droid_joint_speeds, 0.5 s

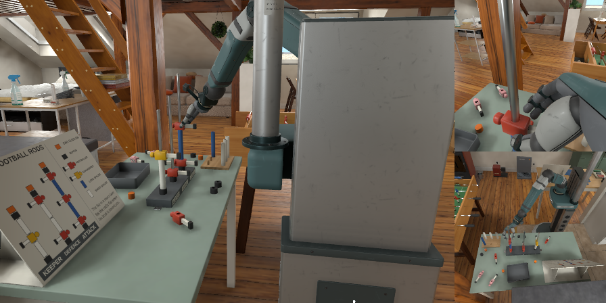R joints -43 54 83 -9 54, 583 535 230, -2 64 -77, 100 4 1, 36, tips 15 21 124, 21 72 125, 5 72 125. Torso joints 696. Base. Camera -696 138 504, 95 16 -28, 17 -99 0

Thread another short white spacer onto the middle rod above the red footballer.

[0.10, -0.32, 0.31, 0.08, -0.43, 0.64, 0.000, 0.004, 0.000, 0.000, 0.000, 0.000, 0.000, -0.002, 0.000, 0.000, 0.000, 0.000, 0.000]
